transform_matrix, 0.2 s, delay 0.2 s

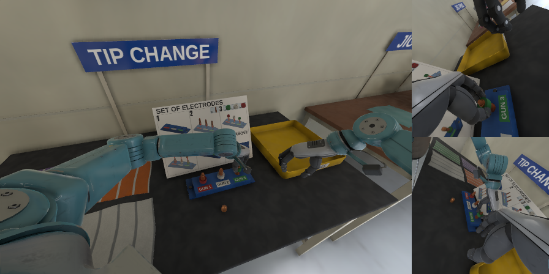R 563 -44 148, 0 0 -100, -6 100 0, 42, tips 15 19 125, 21 75 126, 4 76 126. L 547 135 71, 1 2 -100, -99 17 -1, 21, tips 15 -28 124, 22 -65 125, 4 -64 125. Base. Head 31 39. Camera 145 45 543, 66 41 -63, 52 -85 0
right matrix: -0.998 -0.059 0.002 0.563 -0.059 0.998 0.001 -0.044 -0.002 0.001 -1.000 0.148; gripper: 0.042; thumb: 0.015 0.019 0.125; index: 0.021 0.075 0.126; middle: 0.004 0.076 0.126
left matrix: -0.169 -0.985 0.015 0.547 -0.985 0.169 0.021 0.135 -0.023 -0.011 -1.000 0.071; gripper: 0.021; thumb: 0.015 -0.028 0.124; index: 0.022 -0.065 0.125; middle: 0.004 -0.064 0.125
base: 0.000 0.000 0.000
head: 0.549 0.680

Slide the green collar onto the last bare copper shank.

left matrix: -0.169 -0.985 0.016 0.547 -0.985 0.170 0.020 0.135 -0.023 -0.012 -1.000 0.057; gripper: 0.006; thumb: 0.016 -0.044 0.119; index: 0.020 -0.055 0.122; middle: 0.005 -0.059 0.123
